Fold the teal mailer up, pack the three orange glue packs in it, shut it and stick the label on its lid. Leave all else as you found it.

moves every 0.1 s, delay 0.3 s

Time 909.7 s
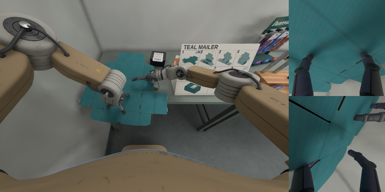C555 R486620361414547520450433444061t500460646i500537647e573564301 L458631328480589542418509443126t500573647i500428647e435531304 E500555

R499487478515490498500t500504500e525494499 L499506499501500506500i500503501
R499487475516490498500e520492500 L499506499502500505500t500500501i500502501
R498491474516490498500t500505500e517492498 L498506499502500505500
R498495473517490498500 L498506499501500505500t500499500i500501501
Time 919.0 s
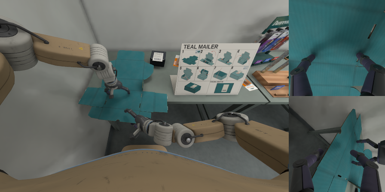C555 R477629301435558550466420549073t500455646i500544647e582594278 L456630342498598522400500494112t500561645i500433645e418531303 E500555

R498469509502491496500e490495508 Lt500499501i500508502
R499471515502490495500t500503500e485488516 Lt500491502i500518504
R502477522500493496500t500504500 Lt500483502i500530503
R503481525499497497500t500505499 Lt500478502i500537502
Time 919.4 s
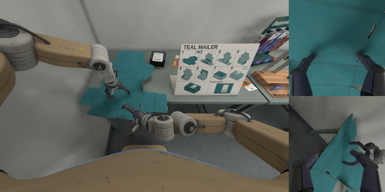C555 R476617302433559545458420543075t500452646i500544647e580593281 L456630342498598522400500494112t500562646i500433645e418531304 E500555

R503486529 Lt500480501i500533501
R503491532t500506500 Lt500484501i500524501
R504498533 Lt500491501i500511501
R504504533t500506500 Lt500495501i500503501
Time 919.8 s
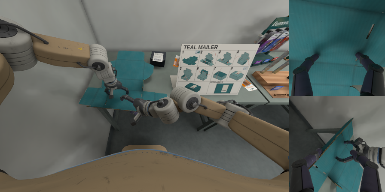C555 R477610311432561541453421540075t500452646i500544647e577586288 L455630343500598522400501494093t500557646i500448647e417531304 E500555

R504510531t500505500 Lt500497501i500499501
R503514528 Lt500499501i500496501
R502505508 Li500494500
R499491486 Lt500501500i500492500
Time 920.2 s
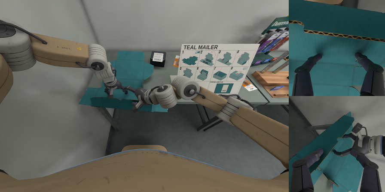C555 R478611324433562540452422540071t500456646i500544647e579584289 L455630343500598522400501494089t500557647i500451647e417531304 E500555

R497486469t500499501
R495490461t500497501 Lt500502500i500491500
R495501459e495509494 Li500490500
R495509461t500497500e497513490
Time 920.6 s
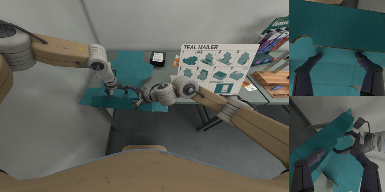C555 R478610321433562541452422540068t500460646i500544647e578584289 L455630342500598522400501494090t500558646i500451647e417531303 E500555

R497510473
hold
Rt500499500 Lt500503500
Li500489500
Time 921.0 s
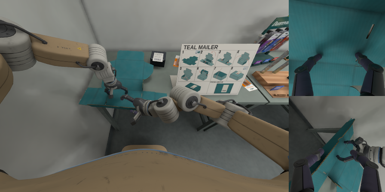C555 R477612306433562541452422540071t500456646i500544647e576589285 L455630343500598522400501494090t500558647i500451647e417531303 E500555

hold
R500499499
R507501499
R524507498
R539512498500499500500
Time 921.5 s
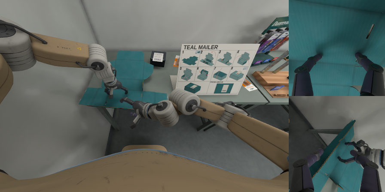C555 R476612306433562541452422540072t500456646i500544647e576589285 L455630343500598522400501494090t500558647i500451647e417531303 E500555

R545514499
R540513501
R532511504501499500500
R523507510500499500500
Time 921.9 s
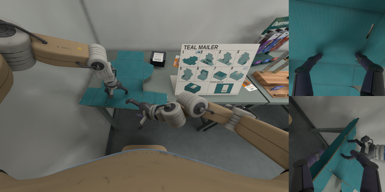C555 R488616305433562540452422539072t500455646i500544647e592590279 L455630343500598522400501494090t500558647i500451647e417531303 E500555

R514500518499499500500
R506494524497498499500
R499492527496498498500
R494492528495498498500
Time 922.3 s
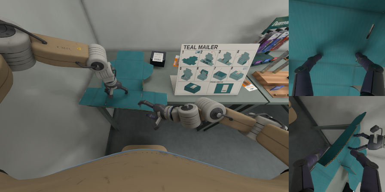C555 R500620308432562540452422539072t500455646i500544647e603588274 L455630343500598522400501494091t500558647i500451647e417531304 E500555

R489493527495498498500e482481528
R485494524495497498500t500502500i500497500e478483526
R480496520495497497500t500506499i500490499
R477498516495498497500
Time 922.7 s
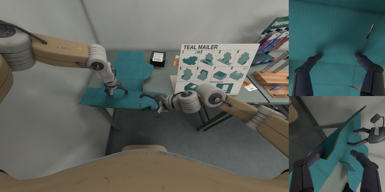C555 R499617320432565534449425542073t500455646i500544647e598581284 L455630343500598522400501494091t500558647i500451647e417531303 E500555

R474500511495498497500t500507499i500492499
R472501506496498497500t500508500i500493500
R472502500497498498500t500502501i500504501
R473504494497498498500t500502501i500503501
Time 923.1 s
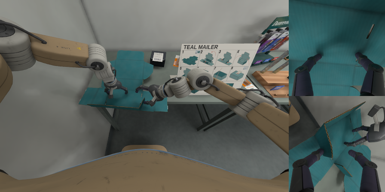C555 R491616327434570526445430546061t500458646i500536646e586576292 L455630342500598522400501494091t500558646i500451647e417531303 E500555

R475505489
R478507485t500503500i500500501
R482508481i500499500
R486507481i500499500
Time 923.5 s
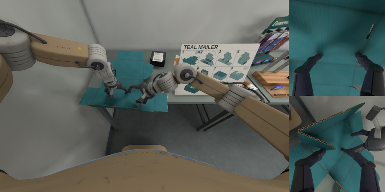C555 R480618327435573520441435547058t500462646i500536647e575575295 L455630342500598522400501494091t500558646i500451647e417531303 E500555

R493504488
R498501496
Rt500499500
hold
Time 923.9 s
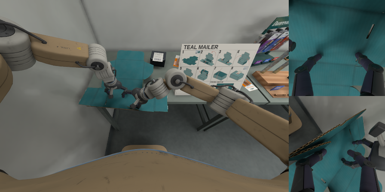C555 R474621320435573521441435547054t500465646i500536647e571578294 L455630342500598522400501494091t500558647i500451647e417531303 E500555

Rt500498500
R502498503t500496500i500501500
R509493512t500495500
R517489520t500493500i500504500
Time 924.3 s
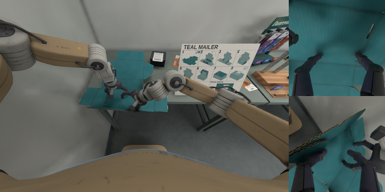C555 R474622320435573520441435547053t500466646i500536647e571578294 L455630342500598522400501494091t500558647i500451647e417531303 E500555

R524489520t500494500
R528491513501501501500t500494500i500505500
R530492506503502502500t500498500
R531495498505502503500t500498500i500505500e536504489
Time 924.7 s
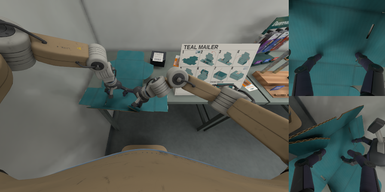C555 R478619325435573520441435547061t500460646i500537647e576575295 L455630342500598522400501494091t500558647i500450647e417531303 E500555

R531496491506503503500
R530497485506503503500
R530495481505502502500
R530495478505502501500
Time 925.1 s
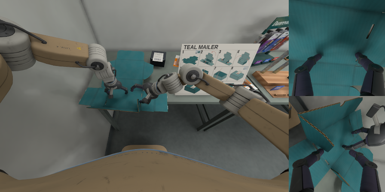C555 R491616327434570526444430545069t500457646i500542647e589577291 L455630342500598522400501494091t500558647i500451647e417531303 E500555

R529497476506503501500
R525502473508504502500
R519510470509504502500
R511518471509504502500
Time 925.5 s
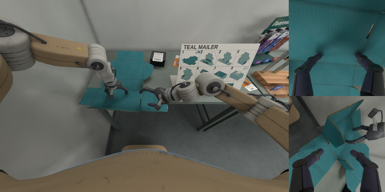C555 R503615320433566534448426542071t500456646i500544647e604579281 L455630342500598522400501494091t500558646i500451647e417531303 E500555

R503526477509504502500
R496529489509505501500
R490525507509505501500
R486518519507504501500t500499500
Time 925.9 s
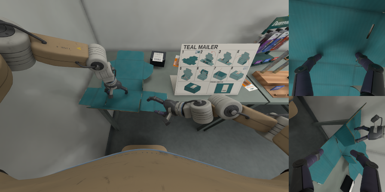C555 R510620309433559545452420535072t500456646i500544647e612590261 L455630342500598522400501494091t500558646i500451647e417531303 E500555

R485509523
R488500519502500500500t500498500i500502500
R493490510503497498500
R497485501505494495500t500496500i500504500
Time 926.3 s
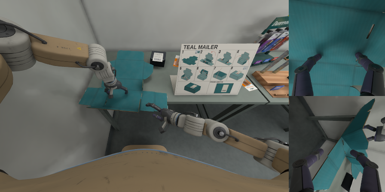C555 R507629312435554554455416529072t500456646i500544647e605599253 L455630343500598522400501494091t500558646i500450647e417531304 E500555

R497483497507490493500
R495483495508488493500t500495500i500505500
R493482495508488493500t500496500
R492483495509487492500t500494500i500505500
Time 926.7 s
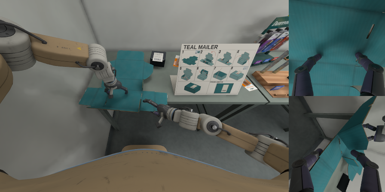C555 R504626316435553554450416522078t500452646i500546647e605597259 L455630343500598522400501494091t500558646i500450647e417531303 E500555

R490484494510486491500i500504500
R489485493510486490500t500495500i500506500
R488486493510485490500t500497500
R487487493510485491500t500495500i500505500
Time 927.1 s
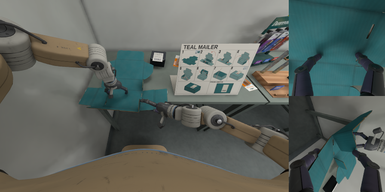C555 R502619314431554548439421502090t500445646i500551647e605593266 L455630343500598522400501494091t500558646i500450647e417531303 E500555

R487488492510485491500
R486490491510484491500t500496500i500505500
R486491491511484492500
R486493491511485492500t500497500i500505500e490488518
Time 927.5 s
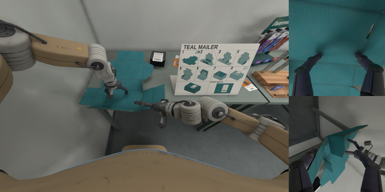C555 R497614311429556542431431478102t500438645i500557647e601588275 L455630343500598522400501494091t500558646i500450647e417531303 E500555

R486495491511485492500
R486496491511484493500t500497500i500505499
R487498491511484493500
R487499492510485493500t500499501i500504500
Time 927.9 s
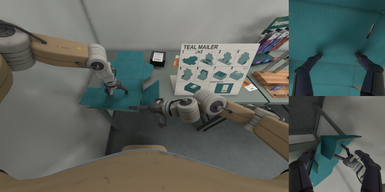C555 R492611307427559536432444453114t500431645i500562647e596584283 L455630342500598522400501494091t500558646i500450647e417531303 E500555

R487499494508489495500t500502502i500503500
R485500496506492497500t500503502
R481501498t500505502
R480500500501498499500t500506502
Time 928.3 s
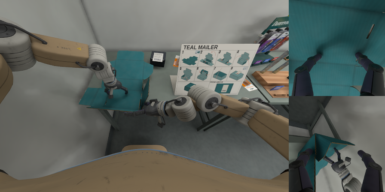C555 R487611304426561529439459432123t500427644i500566646e592582287 L455630343500598522400501494091t500558646i500450647e417531303 E500555

R487500500t500507502
Rt500508502
R498499499t500509502
Rt500509502
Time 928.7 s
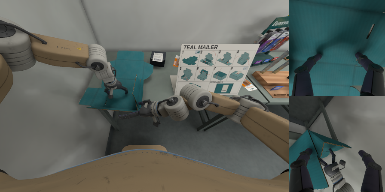C555 R480612303427562528442464427125t500426645i500567647e585582289 L455630342500598522400501494091t500558646i500450647e417531303 E500555

Rt500509502
Rt500509502
hold
Rt500508502
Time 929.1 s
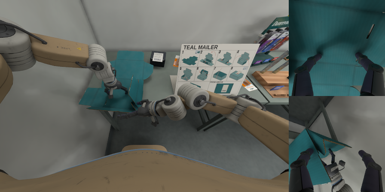C555 R480612303427562528442464427121t500430645i500567647e585582289 L455630342500598522400501494091t500558646i500450647e417531303 E500555

hold
Rt500507502
R504499499498501501500t500505501i500496501
R517498499496502502500t500511502i500483503
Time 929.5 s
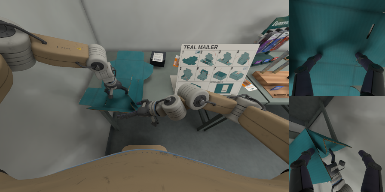C555 R480612303427562528442464427119t500432646i500567647e585582289 L455630342500598522400501494091t500558646i500450647e417531303 E500555

R528500500494504503500t500517502i500473503
R533504502494505503500t500525502i500462500
R531511502494505502500t500517501i500475499
R527517502494505502500t500510498i500488497
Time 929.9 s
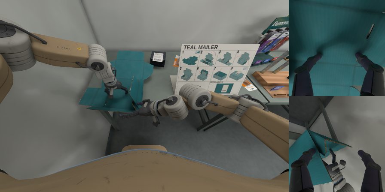C555 R485611303426562528441461430103t500439647i500558648e592582287 L455630342500598522400501494091t500558647i500450647e417531303 E500555

R522517497495504502500t500503498i500499498
R517509488t500495498i500511499
R512497480t500491499i500518500
R508488479t500488499i500521500
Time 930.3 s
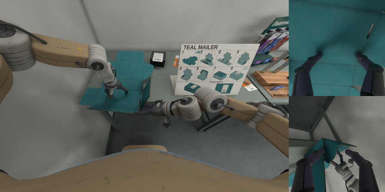C555 R497617304426562528437453438054t500459648i500530647e604584278 L455630342500598522400501494091t500558647i500450647e417531303 E500555

R505480484501497497500t500496499i500510499
R502474492504492492500t500498500i500505499
R500474498506490489500t500502500i500500499
R499479501505491490500
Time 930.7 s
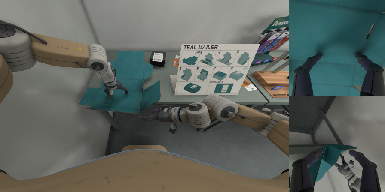C555 R502615297426561528437452439082t500449646i500548647e608582276 L455630343500598522400501494091t500558646i500450647e417532303 E500555

R499483501503492491500t500502500i500499500
R500484501503492492500
R496483501504492491500i500496500e482462525
R490481500508491489500t500509500i500485500e469448529
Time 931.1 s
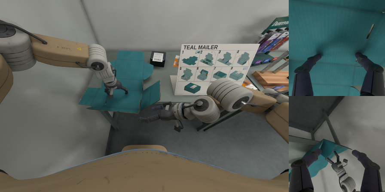C555 R503606296431568524440464428082t500450646i500549646e601567291 L455630342500598522400501494091t500558646i500450647e417531303 E500555

R483485500511491487500t500504500i500495500e455441528
R478496499512490487500i500498500e451449520
R474506498511490487500t500503500i500500501e446458512
R474510497509489486500t500504500i500492500e446466506
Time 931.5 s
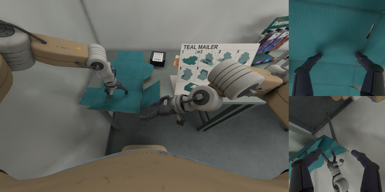C555 R500599296438575522445479419069t500455646i500541646e589548301 L455630342500598522400501494092t500558646i500450647e417531303 E500555

R475511497509489486500t500503500i500496500e448473501
R475512497509489487500t500503500i500496500e447474496
R475513498509488487500t500511499i500487498
R476514499509488486500t500505500i500498500
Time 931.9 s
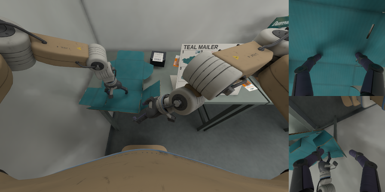C555 R491602296450583526456501410062t500459646i500537647e567533305 L455630342500598522400501494092t500558646i500450647e417531303 E500555

R479515501509488487500t500505500i500498500
R483516504509487489500
R489517507507488492500i500497500
R495517510505491494500t500509498i500486497
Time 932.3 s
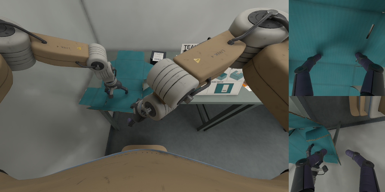C555 R481608296462588529474520406048t500466646i500531646e548529301 L455630342500598522400501494092t500558647i500450647e417531303 E500555

R499515510503495496500t500505500i500495500
R500513510502499498500t500504501
R501512509502501499500t500504500i500495500
R501510507501501499500t500502501i500499501
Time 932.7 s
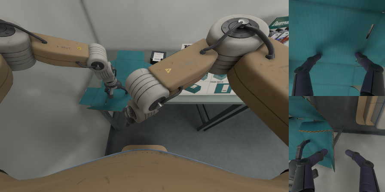C555 R477616299467589532491530405037t500471645i500525645e543532300 L455630342500598522400501494092t500558647i500449647e417531303 E500555

R501506505t500507498i500490498
Rt500501500i500502501
R500500500501500500500
hold
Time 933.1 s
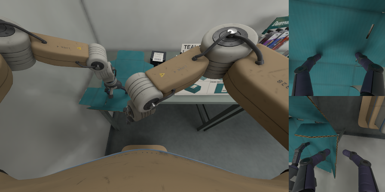C555 R478620303470589533491532406031t500475646i500522646e542535300 L455630342500598522400501494092t500558647i500449647e417531303 E500555

Rt500504500i500496500
Rt500504500i500495500
Rt500504500i500495500
Rt500504500i500495500
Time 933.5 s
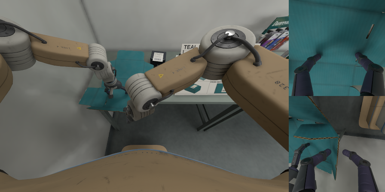C555 R478621303470589534491533406030t500476646i500523647e542535300 L455630342500598522400501494092t500558647i500449647e417531303 E500555

Rt500504500i500495500
Rt500504500i500495500
Rt500504501i500495500
Rt500504501i500495500
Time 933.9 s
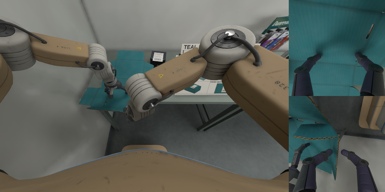C555 R478621303470589534491533406019t500482646i500517647e542535300 L455630342500598522400501494092t500558647i500449647e417531303 E500555

Rt500504500i500495500
Rt500501500i500495500
Ri500495500
Ri500495500
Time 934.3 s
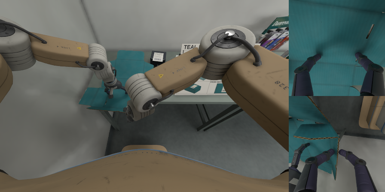C555 R478621303470589534491533406008t500487647i500511647e542535300 L455630342500598522400501494092t500558647i500449647e417531303 E500555

Rt500507497i500493496
Rt500516493i500482490
Rt500523488i500472481
Rt500524488i500470480
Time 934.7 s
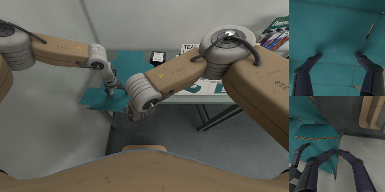C555 R478621303470589534491533406003t500487646i500506647e542535300 L455630342500598522400501494092t500558647i500449647e417531303 E500555

Rt500522488
L500506498
L500499498t500504500i500490500
R506499500499498500500 L502495497500498499500t500506500i500488500
R517499502500493500500 L507495495500493499500i500493499
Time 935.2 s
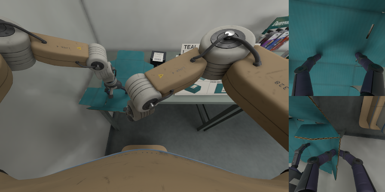C555 R478621304470589534491533406000t500491645i500505646e542536300 L455630342500598522400501494092t500558647i500449647e417531303 E500555

R527499504500490500500 L513496493500489500500
R532499505500488500500 L516498493500488500500
R531499507499488500500e544497509 L516498494500488500500
R530499508500487500500 L515499494500488500500
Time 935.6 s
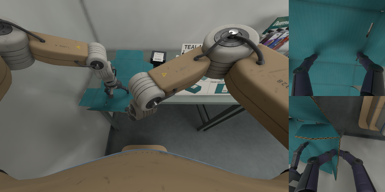C555 R482621304468589532497533406000t500491645i500505645e551535302 L457629341500598521401502488109t500563647i500438647e420531303 E500555

R529499508500488500500 L515499494500488500500
R528500507500488500500 L514499493500488500500
R527500508500488500500 L515498494500488500500
R527500509500487500500 L516499494500488500500
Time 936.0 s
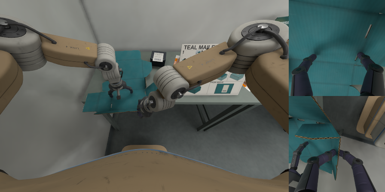C555 R494621307463589526514533407000t500491645i500505645e568534304 L463629339496598520404502471111t500564647i500437646e426533303 E500555

R527500509499487500500 L515499493500487501500
R526499510499488500500 L515499493501488501500
R526499510500488500500 L516499493501488500500
R525500511500488500500 L516499493500488500500
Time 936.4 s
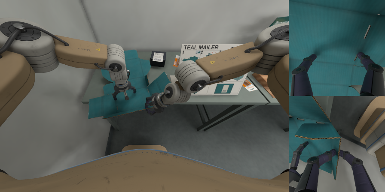C555 R505621311458589519530533411000t500491645i500505645e585535302 L469629337492598519411502455111t500564647i500437646e433534303 E500555

R520500509500490499500 L513499494500490500500
R511499505
R502499501500498500500
R499500499500500500500 L498499499
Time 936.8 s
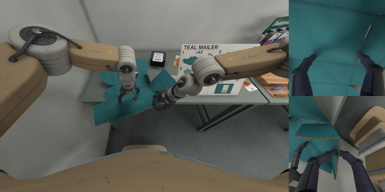C555 R515621315455589512544533417000t500491645i500505645e596535299 L476629334488598518420501440111t500564647i500437646e441536303 E500555

hold
hold
hold
R498499499
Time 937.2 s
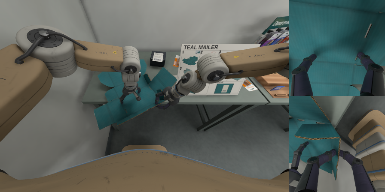C555 R517621316455589510547533418000t500491645i500505645e597535298 L476629334488598518421502438111t500564647i500437646e442537302 E500555

L498499500
hold
L498499499500499500500
hold
L499499499
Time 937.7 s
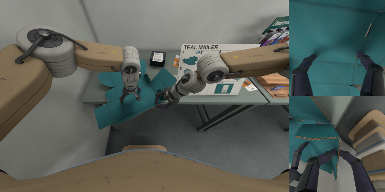C555 R517621316455589510547533418000t500492645i500505645e596535298 L476629334488598518421502438111t500564647i500437646e441537302 E500555

Rt500517492i500475485
Rt500507497i500490495
Rt500499500i500501500
R499500499t500497500i500503500
Rt500495500i500504500
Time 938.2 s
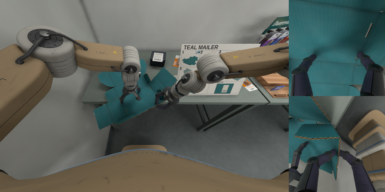C555 R517621316455589510547533418000t500491645i500505646e596535299 L476629334488598518422501437111t500564647i500437646e442537302 E500555

Rt500488500i500513500
Rt500488500
Rt500494501i500509501
R500498499t500498501i500505501
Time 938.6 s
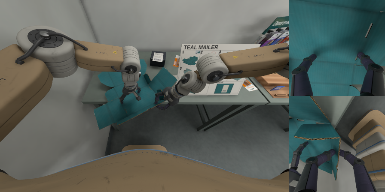C555 R517622316455589510547533418009t500485645i500511646e596535299 L476629334488598518422501438111t500564647i500437646e442537302 E500555

R502493498
R504488498t500499500i500503500
R506485498t500499500
R506485497t500497500i500503500e505487496
